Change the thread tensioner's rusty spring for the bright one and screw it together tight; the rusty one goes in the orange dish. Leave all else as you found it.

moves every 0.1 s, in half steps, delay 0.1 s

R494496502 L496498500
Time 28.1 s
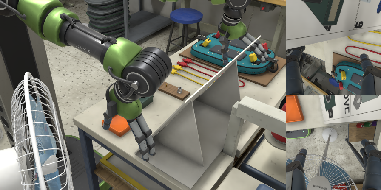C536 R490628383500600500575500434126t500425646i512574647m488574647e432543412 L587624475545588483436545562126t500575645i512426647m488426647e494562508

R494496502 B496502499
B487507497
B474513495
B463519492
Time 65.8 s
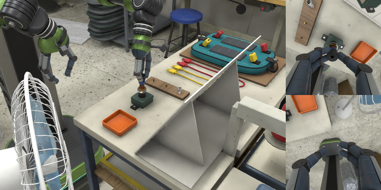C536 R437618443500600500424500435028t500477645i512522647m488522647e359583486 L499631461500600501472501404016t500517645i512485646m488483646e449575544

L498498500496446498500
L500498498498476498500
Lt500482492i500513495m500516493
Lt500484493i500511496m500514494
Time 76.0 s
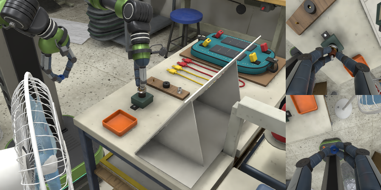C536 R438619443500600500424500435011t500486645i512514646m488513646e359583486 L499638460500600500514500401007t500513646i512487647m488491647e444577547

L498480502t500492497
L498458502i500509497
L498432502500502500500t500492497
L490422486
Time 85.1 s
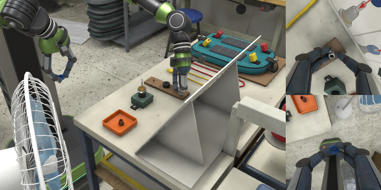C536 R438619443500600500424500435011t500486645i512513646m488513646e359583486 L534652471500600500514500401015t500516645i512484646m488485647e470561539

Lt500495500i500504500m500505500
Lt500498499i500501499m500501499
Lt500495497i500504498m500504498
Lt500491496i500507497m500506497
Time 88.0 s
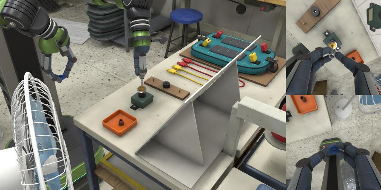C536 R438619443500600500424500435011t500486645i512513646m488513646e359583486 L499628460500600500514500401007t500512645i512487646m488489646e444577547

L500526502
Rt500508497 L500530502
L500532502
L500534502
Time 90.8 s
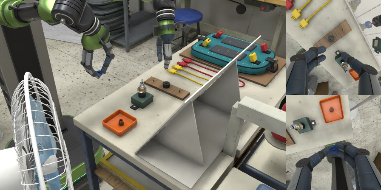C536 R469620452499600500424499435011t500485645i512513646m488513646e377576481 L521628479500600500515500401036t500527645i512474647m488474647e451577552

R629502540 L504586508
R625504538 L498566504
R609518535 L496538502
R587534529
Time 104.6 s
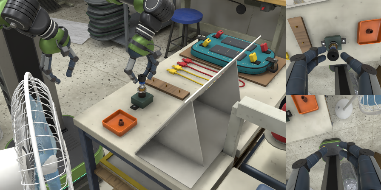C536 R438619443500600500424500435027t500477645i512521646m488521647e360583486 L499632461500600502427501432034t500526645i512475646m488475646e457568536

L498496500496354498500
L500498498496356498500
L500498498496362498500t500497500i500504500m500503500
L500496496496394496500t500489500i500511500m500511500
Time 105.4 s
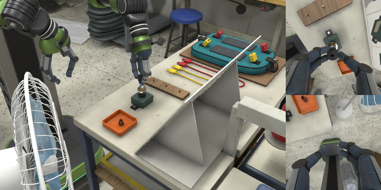C536 R438619443500600500424500435027t500477645i512521646m488521647e360583486 L499632460500600500540500408021t500519645i512481647m488481646e442578547

Lt500479489i500518492m500516493
Lt500483492i500515494m500513495
Lt500487496i500513496m500511497
hold
Lt500487495
L498496504
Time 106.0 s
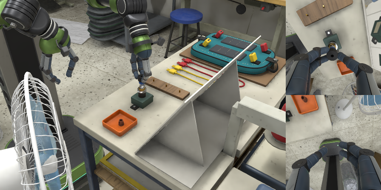C536 R438619443500600500424500435027t500477645i512521646m488521647e360583486 L499632460500600500540500408017t500517644i512482646m488483646e442578548

hold
hold
hold
L498498504500544500500
L498498504500588500500
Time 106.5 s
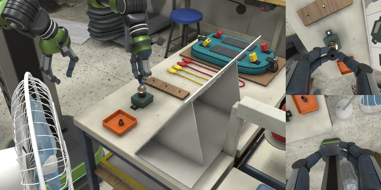C536 R438619443500600500424500435027t500477645i512521646m488521647e360583486 L499632461500600500540500408017t500517644i512483646m488484646e442578548

L498498504500624500500t500484494i500513495m500511496
L498498504500638500500t500481492i500515494m500512495
L498498504498646502500t500479490i500516493m500514494
L498496504498648502500t500478490i500517493m500515494
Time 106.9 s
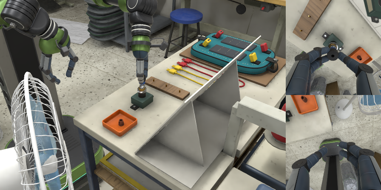C536 R438619443500600500424500435027t500477645i512521646m488521647e360583486 L499632461501600501494501400017t500518644i512483646m488484645e447576545

L498496504498648502500
L498496504500648502500
L498496504500646502500
L498496504502646502500
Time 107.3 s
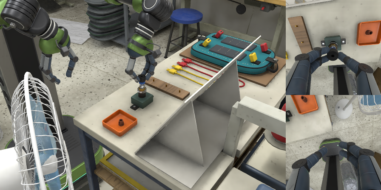C536 R438619443500600500424500435027t500477645i512521646m488521647e360583486 L499632461501600500416501446016t500517644i512484646m488485645e457567536

L500496506502646504500
L500496506502648502500
L500496506502648502500
L500496506502648502500
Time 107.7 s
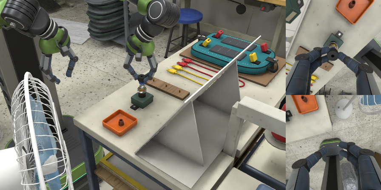C536 R438619443500600500424500435027t500477645i512521646m488521647e360583486 L499632461501600500403501526016t500517644i512484646m488485645e464554523

L500496504502648502500
L500496504502648500500
L500498504502648498500
L500498504502648498500
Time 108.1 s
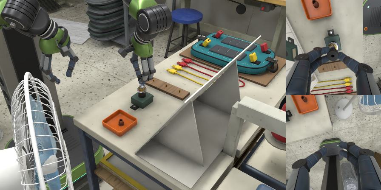C536 R438619443500600500424500435027t500477645i512521646m488521647e360583486 L499632461500600499455501589016t500517644i512484646m488485645e463546514

L500498504502646498500
L500498502502646498500
L500498502502648496500
L500498502502648496500
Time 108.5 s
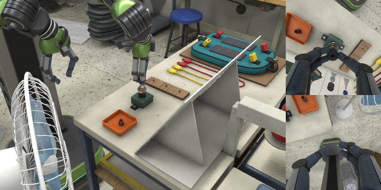C536 R438619443500600500424500435027t500477645i512521646m488521647e360583486 L500632461499600499536501593016t500517644i512483646m488484645e453558520

L498498502500648496500
L498498502500648496500
L498498502500648498500
L498498502500648498500
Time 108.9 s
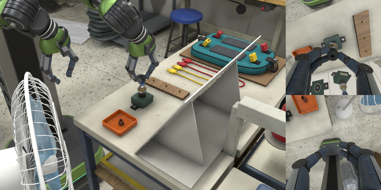C536 R438619443500600500424500435027t500477645i512521646m488521647e360583486 L500632461499600500594501535016t500517644i512483646m488484645e444570532

L498498502498646498500
L498498502498642498500t500483492i500514494m500512495
L498496502496612496500t500493497i500506498m500505498
L498496502496572496500t500501500i500499500m500499500
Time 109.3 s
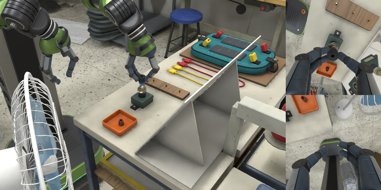C536 R438619443500600500424500435027t500477645i512521646m488521647e360583486 L500632461499600501593501463016t500517644i512484646m488484645e441577543

L500496502496530498500t500502500i500498500m500498500
L500498502498496500500t500502500i500497500m500497500
L500500504500450502500t500503500i500496500m500496500
L498500504500406502500t500505500i500495500m500494500
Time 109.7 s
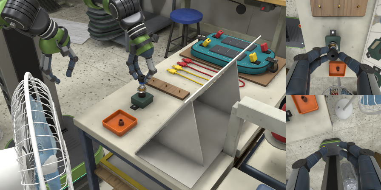C536 R438619443500600500424500435027t500477645i512521646m488521647e360583486 L500632461501600500572499431022t500520644i512481646m488482646e440578546

L500500502500376500500t500505501m500495501
L500498502500362498500t500503501i500497500
L502496500500358496500m500498501
L500496502502356496500
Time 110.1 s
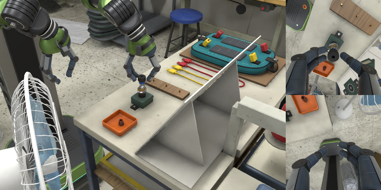C536 R438619443500600500424500435027t500477645i512521646m488521647e360583486 L500632461499600500597501474031t500525645i512477646m488477646e441575540

L500496502502354498500m500499500
L500496504502354498500
L498496504502356500500
L498496506502356500500
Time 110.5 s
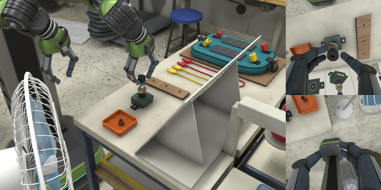C536 R438619443500600500424500435027t500477645i512521646m488521647e360583486 L500632461500600499578500562033t500526645i512475646m488475647e446566527

L498496506502356502500
L498494506502356502500
L498494506502356502500
L496494506502356502500
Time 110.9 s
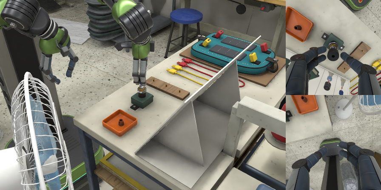C536 R438619443500600500424500435027t500477645i512521646m488521647e360583486 L500632461501600499507501600033t500526645i512475646m488475647e456553516

L494494506502356502500
L494496506500354502500
L496496506498354502500
L496496504498354502500
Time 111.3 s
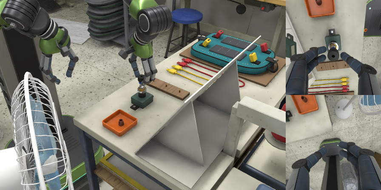C536 R438619443500600500424500435027t500477645i512521646m488521647e360583486 L500632461502600501432500573033t500526645i512475646m488475647e464545515

L496496504496356502500
L494496502496356502500
L494498500496356502500
L496498500496356502500
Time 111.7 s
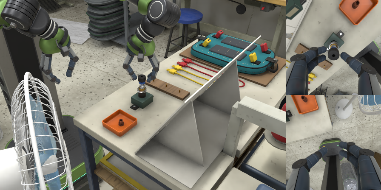C536 R438619443500600500424500435027t500477645i512521646m488521647e360583486 L499632461501600501400501499033t500526645i512475646m488475647e462558527

L496498500496356502500
L498498500496354502500
L498498500496354500500
L498498498496356498500
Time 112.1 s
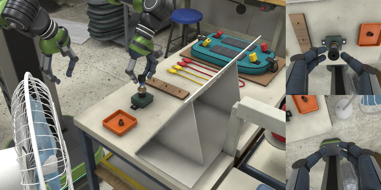C536 R438619443500600500424500435027t500477645i512521646m488521647e360583486 L499632461500600502426501433033t500526645i512475646m488475647e454570539

L498496498496356498500
L498496498496360498500t500497500i500502500m500503500
L500496498496390496500t500489500i500511500m500512500
L500496498496428496500t500489500
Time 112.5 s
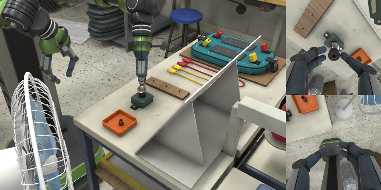C536 R438619443500600500424500435027t500477645i512521646m488521647e360583486 L499632461499600501510502400032t500525645i512476646m488476647e445577547

Lt500498499i500501500m500501499
L500498502498486498500t500493496i500502498m500503497
Lt500484492i500510495m500510495
Lt500479490i500515494m500515494
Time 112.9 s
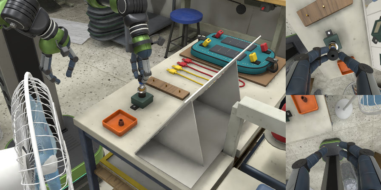C536 R438619443500600500424500435027t500477645i512521646m488521647e360583486 L499632461500600500540500408020t500519645i512482646m488482646e442578548

hold
L498496502t500479490i500516494m500517493
L498496504500520500500t500479491m500517494
L498496504502562500500
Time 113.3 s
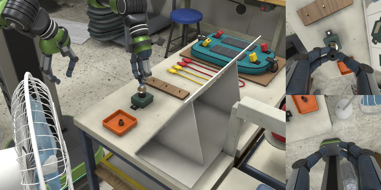C536 R438619443500600500424500435027t500477645i512521646m488521647e360583486 L500632461500600499540499408016t500517644i512484645m488484645e442578548

L496498504502602500500m500516494
L496498504500630500500
L496498504498642500500
L496498504498646502500
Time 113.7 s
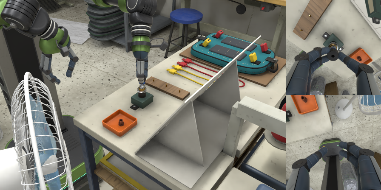C536 R438619443500600500424500435027t500477645i512521646m488521647e360583486 L499632461501600501486501401016t500518644i512484645m488485645e446576546

L496498504498648502500
L498496504498648504500
L498498506500648504500
L498496506500648504500
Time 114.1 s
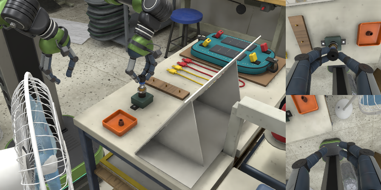C536 R438619443500600500424500435027t500477645i512521646m488521647e360583486 L499632461501600500417501444016t500518644i512484645m488485645e455569538

L498498506502648502500
L498498506502646502500
L498496506502646502500
L500496506502646502500
